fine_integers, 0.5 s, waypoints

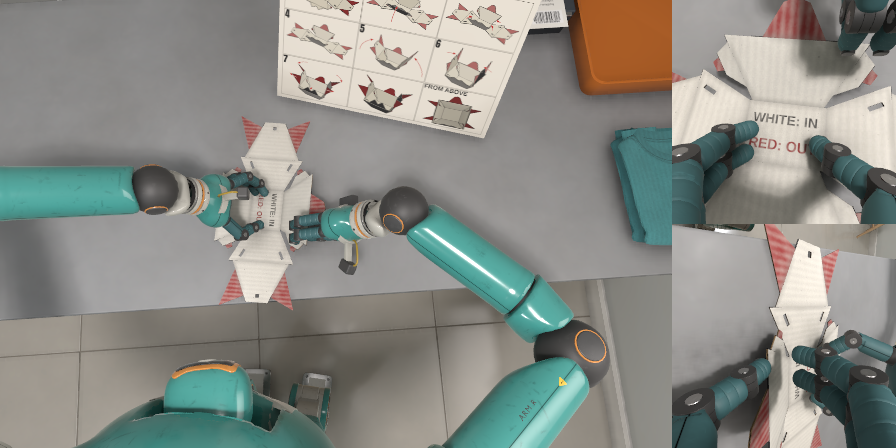R 412 -80 869, -6 66 -75, -7 74 66, 18, tips 0 -20 146, 12 15 146, -12 15 146. L 460 16 842, 13 -52 -84, -99 -10 -9, 45, tips 0 30 146, 12 -30 147, -12 -34 147. Base. Camera 242 -149 1772, 21 2 -98, 8 -100 0
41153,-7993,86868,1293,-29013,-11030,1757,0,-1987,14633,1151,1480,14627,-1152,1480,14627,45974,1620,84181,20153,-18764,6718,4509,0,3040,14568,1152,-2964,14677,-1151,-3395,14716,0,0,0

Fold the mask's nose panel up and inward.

41040,-4083,89119,1243,-27472,-14317,1169,0,-1353,14540,1152,1514,14639,-1151,1514,14639,45900,1635,83106,20165,-18703,6559,5334,0,3499,14708,1151,-2955,14705,-1152,-3908,14919,-11,7,3
